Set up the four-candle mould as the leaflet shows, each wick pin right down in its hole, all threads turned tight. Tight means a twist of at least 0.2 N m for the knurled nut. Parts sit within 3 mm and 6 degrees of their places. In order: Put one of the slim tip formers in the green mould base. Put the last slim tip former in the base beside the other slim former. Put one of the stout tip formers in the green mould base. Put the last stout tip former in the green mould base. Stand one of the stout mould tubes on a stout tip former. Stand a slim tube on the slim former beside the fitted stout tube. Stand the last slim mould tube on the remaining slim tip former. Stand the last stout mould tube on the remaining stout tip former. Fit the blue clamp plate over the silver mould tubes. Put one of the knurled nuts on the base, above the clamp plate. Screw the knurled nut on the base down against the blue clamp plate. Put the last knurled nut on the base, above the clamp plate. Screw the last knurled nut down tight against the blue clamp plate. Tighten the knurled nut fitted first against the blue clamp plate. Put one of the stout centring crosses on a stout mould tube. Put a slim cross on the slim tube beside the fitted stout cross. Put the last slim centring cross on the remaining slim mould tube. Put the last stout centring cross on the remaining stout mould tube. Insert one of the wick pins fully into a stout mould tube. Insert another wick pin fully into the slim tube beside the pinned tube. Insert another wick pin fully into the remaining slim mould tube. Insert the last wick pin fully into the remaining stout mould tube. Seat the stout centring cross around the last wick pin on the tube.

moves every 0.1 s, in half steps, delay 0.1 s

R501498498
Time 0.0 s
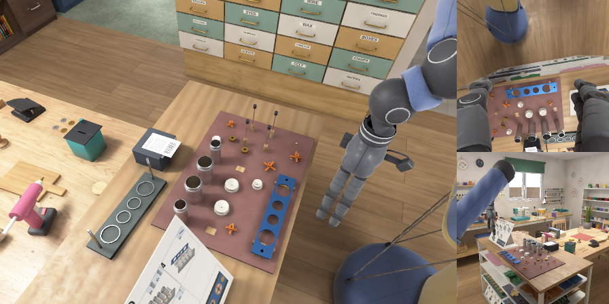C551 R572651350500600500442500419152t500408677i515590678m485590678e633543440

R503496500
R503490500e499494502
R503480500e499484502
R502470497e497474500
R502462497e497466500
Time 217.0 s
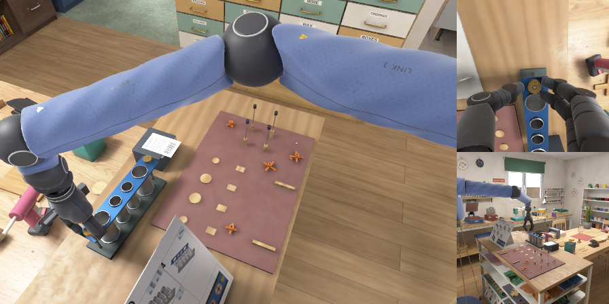C551 R414692341500600500416499554029t500473677i515525678m485525678e516573365

hold
R501480498e495474494
R503460500500496500500e494450498
R507442508500480500500e499442504
R514438515500462500500
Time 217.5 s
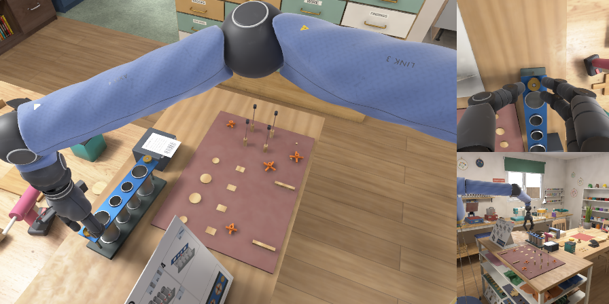C551 R415687342499600501414499551029t500473677i515525678m485525678e516564367

R515440526500444500500
R520458530501428498500
R518464536501424498500e510452510
R519470537501424498500e510452507
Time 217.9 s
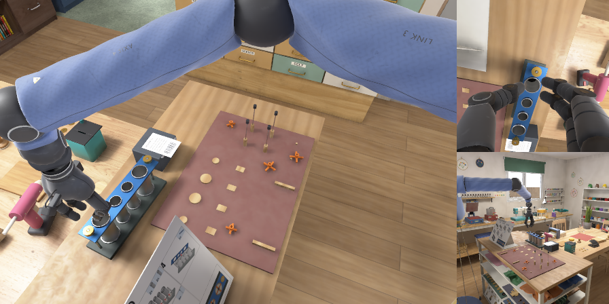C551 R418676348499600500400499509029t500473677i515525678m485525678e520552372

R519476537501424498500
R519478537501424498500e513474512
R521482538501426498500
R522490537501426498500
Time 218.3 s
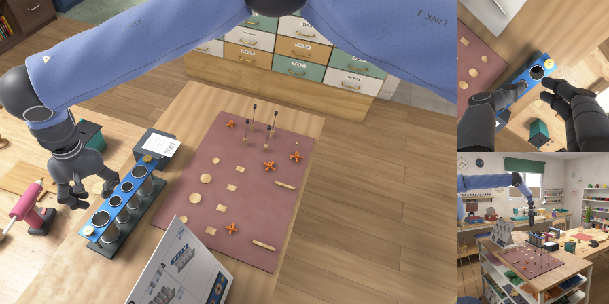C551 R422671357499600501411500454029t500473677i515525678m485525678e524544375

R521492536500424500500
R519490537500422500500
R519492537501424498500e506468499
R519494534503424500500e504472498
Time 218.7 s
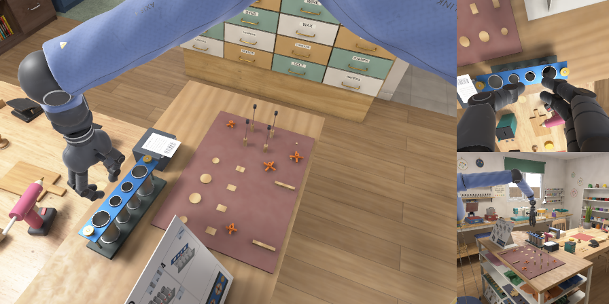C551 R426670365499600500450500414029t500473677i515525678m485525678e527536377

R517494533503424500500e511492508
R519496534501424498500e515508516
R521498538501424498500e514510518
R521498538500424500500e514508518
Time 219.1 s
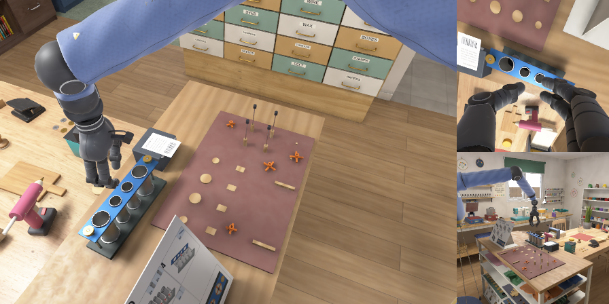C551 R430669374500600500503500400029t500473677i515525678m485525678e531534381

R521500536500424500500e516516519
R519500534503424500500e515514516
R519500537503424500500e514520518
R518500536503424500500e512512514
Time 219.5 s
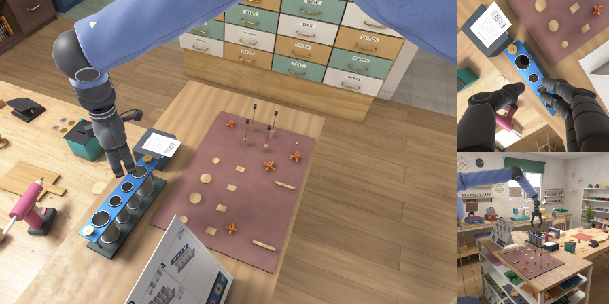C551 R435670383499600500562501422029t500473677i515525678m485525678e535535386

R521506538501424498500e514516515
R521508538500424500500e514522518
R521514538500426500500e512522517
R521518541503424500500e510524513
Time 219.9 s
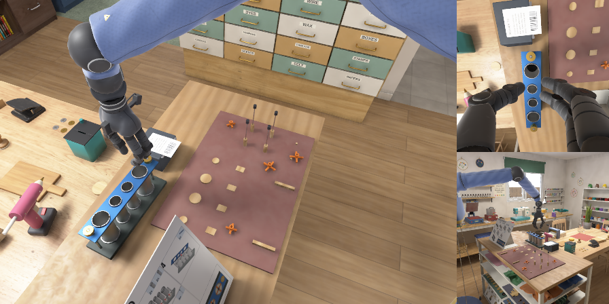C551 R438672391500600500592500461029t500473677i515525678m485525678e539537390

R519524537503424500500e508538513
R517534533503424500500e511544516
R514542528502436501500e504544511
R513550520500452500500e500556507
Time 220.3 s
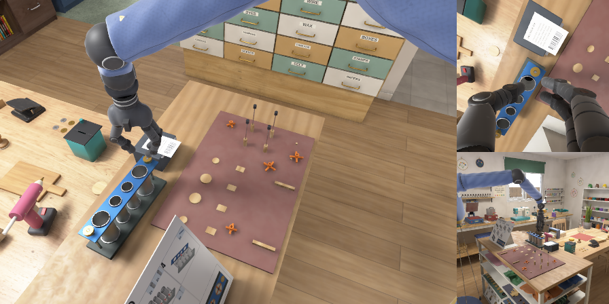C551 R442679400499600500599500515029t500473677i515525678m485525678e542544393

R507542508500474500500e494548501
R502530501e491534496
R500512497e492522497
R501502496
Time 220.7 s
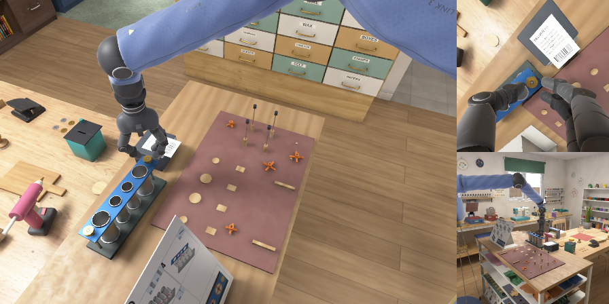C551 R443687402500600500595500531029t500473677i515525678m485525678e542550394

hold
hold
hold
hold
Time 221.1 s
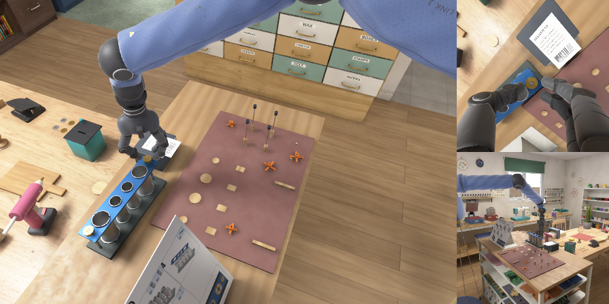C551 R443688402499600500595501531029t500473677i515525678m485525678e542550394

hold
hold
R501496496
hold
R501496496
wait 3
R494506498500498500500
R488516499
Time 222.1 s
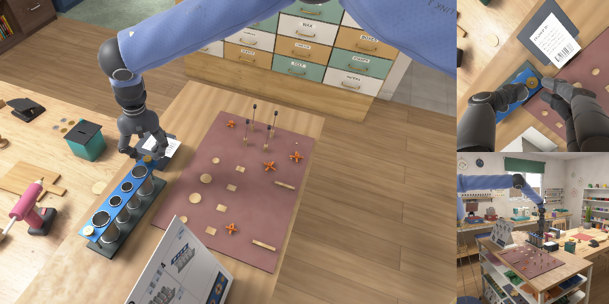C551 R443687402499600500595501531029t500473677i515525678m485525678e542551394

R492520497
R497514498
hold
hold
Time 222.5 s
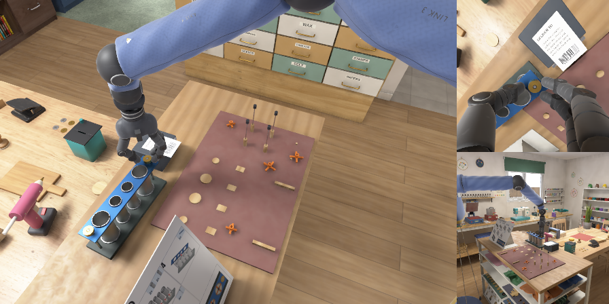C551 R441692402500600500595501532029t500473677i515525678m485525678e540554393

R502496497
hold
Rt500505500i500497500m500496500
Ri500496500m500495500
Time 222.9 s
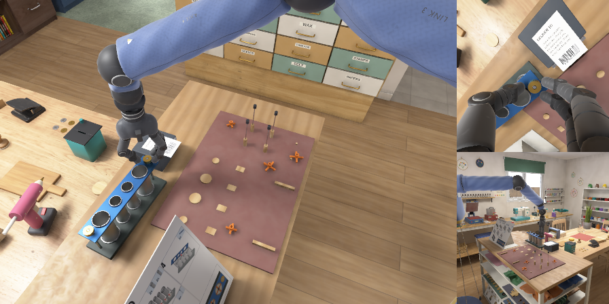C551 R442691402499600500595501532029t500474677i515525678m485525678e540553393

Rt500505500i500496500m500495500
Rt500505500i500496500m500495500
Rt500505500i500496500m500495500
Rt500505500i500496500m500499500
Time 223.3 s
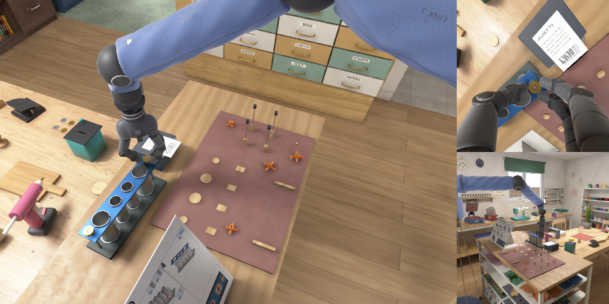C551 R442691402499600500595501532016t500481677i515520678m485519678e540553393

Rt500504498i500498499m500497499
Rt500512494i500492497m500490496
Rt500520491i500486495m500484494
Rt500513495i500490497m500489496
Rt500505498i500494498m500493498
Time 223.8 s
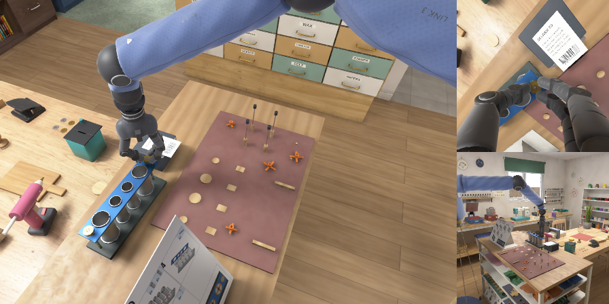C551 R442691402499600500595501532002t500491673i515516677m485515677e540553393

Rt500504499
Rt500505498i500494497m500492497
Rt500506498i500493497
Rt500506497m500491496
R500502497501502498500t500507497i500492497
R500502497501516498500
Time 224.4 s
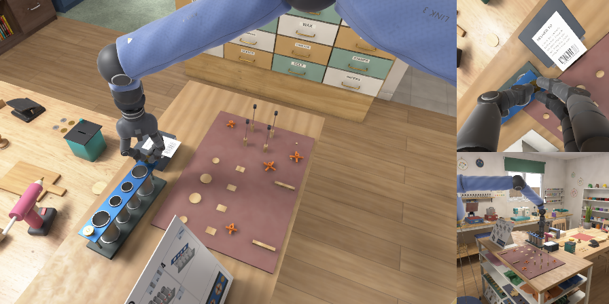C551 R442691402500600500595500531002t500491673i515516677m485515677e540553393

R500504497500530500500t500508496i500491496m500489496
R501504498500538500500
R501504498500538500500t500510495i500489496m500488495
R500504497500540500500
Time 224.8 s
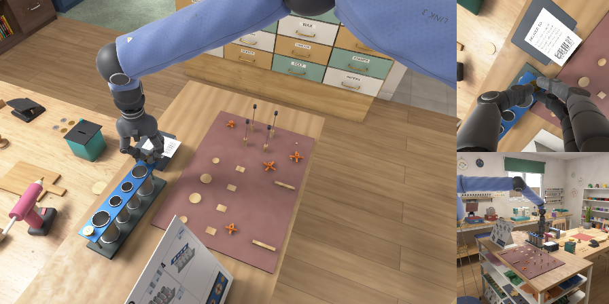C551 R442691402499600500600501507002t500490673i515516677m485515677e541556394

R500504497500540500500
R500504497500540500500t500512494i500488495m500487494
R500504497500540500500
R501504498500540500500t500513494i500487495m500486494
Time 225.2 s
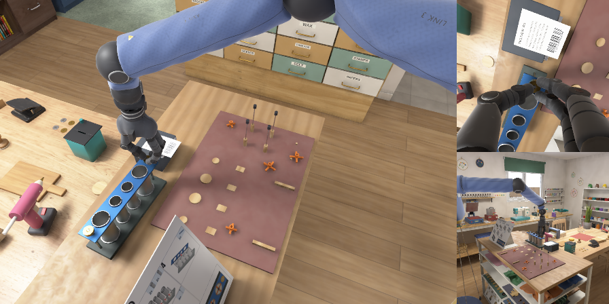C551 R442691402499600500598501479002t500490673i515516677m485515677e542560395

R501504498500540500500
R501504498500540500500
R501504498500536500500
R500504497500524500500
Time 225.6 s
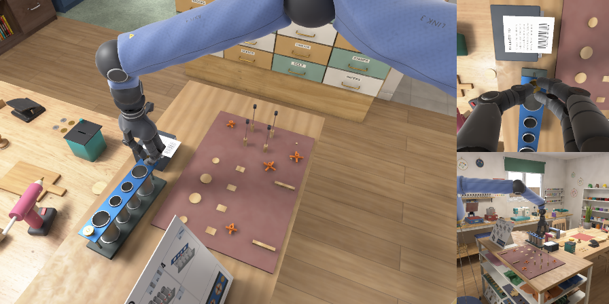C551 R442691403499600501589501454002t500491673i515516677m485515677e543563395

hold
R500504497500504500500
hold
Rt500513493
Rt500506496i500492496m500491496
Rt500493501i500502499m500502499
Rt500484503i500508501m500509501
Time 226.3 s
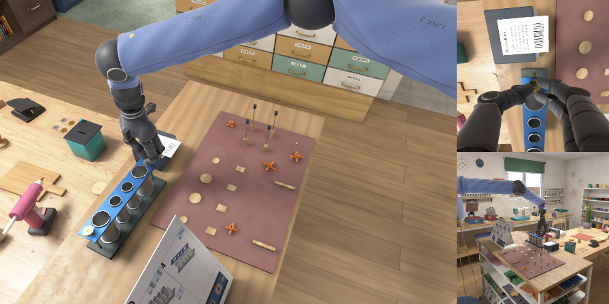C551 R442691403500600501587501451002t500490673i515516676m485515677e543563395

Rt500482504i500510502m500511501
Rt500481505i500509502m500510502
Rt500493502i500504501m500504501
Rt500500501i500501500
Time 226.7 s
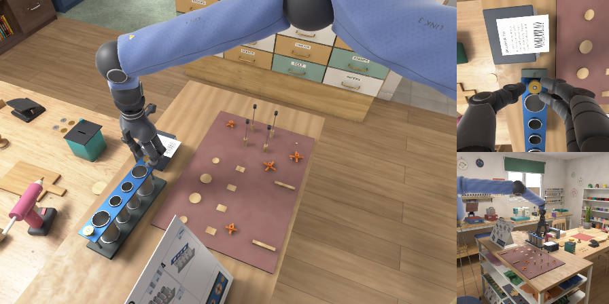C551 R441692403500600500587501450031t500472677i515525678m485525678e543564395

Rt500502500
Rm500499500
hold
hold
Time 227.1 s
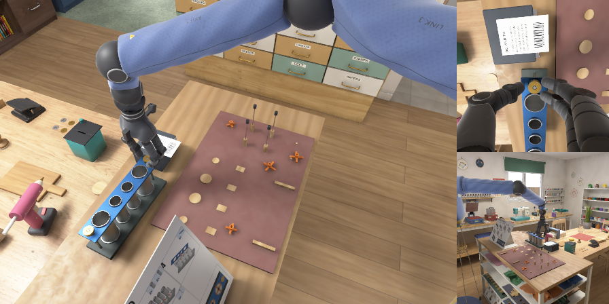C551 R442692403499600501586501450030t500473677i515525678m485525678e543563396

R501494496500474500500
R501490496500444500500
R501490496501420498500
R501494496503410500500e479466484
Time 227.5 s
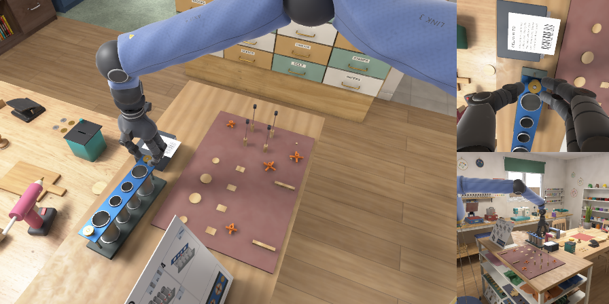C551 R442691402500600500600500492030t500473677i515525678m485525678e542560395

R499496494502416501500
R501496496500434500500
R502500494500462500500
R501500498500486500500
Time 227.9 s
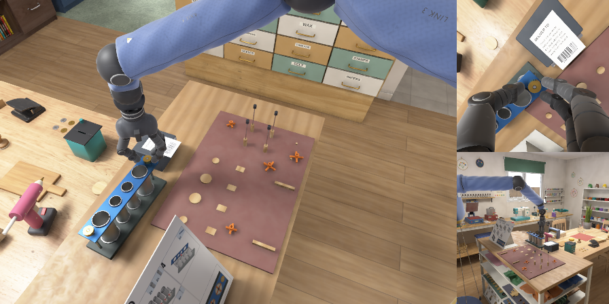C551 R442691402499600500595501532030t500473677i515525678m485525678e540553393

R501500498
hold
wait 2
Rt500506500i500495500m500495500
hold
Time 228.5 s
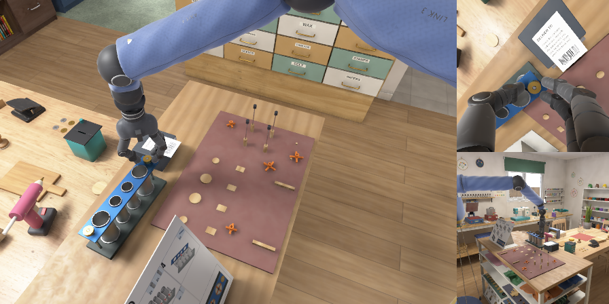C551 R442692402499600500595501532029t500473677i515525678m485525678e540554393

Rt500506500m500495500
Rt500506500i500495500m500495500
Rt500506500m500494500
Rt500501499i500495500m500500499
